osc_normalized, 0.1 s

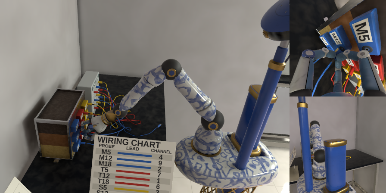R 695 -128 121, 74 -15 -66, 17 -90 39, 6, tips 0 -14 132, 4 2 126, -11 8 132. Base. Camera 595 962 990, -16 -85 -50, -99 15 7

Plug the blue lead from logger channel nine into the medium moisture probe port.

[0.009, 0.000, -0.001, -0.014, -0.033, 0.006, 1.00, 0.000, 0.000, 0.000, 0.000, 0.000, 0.007, 0.000, 0.000, 0.000, 0.000, 0.000, 0.000]
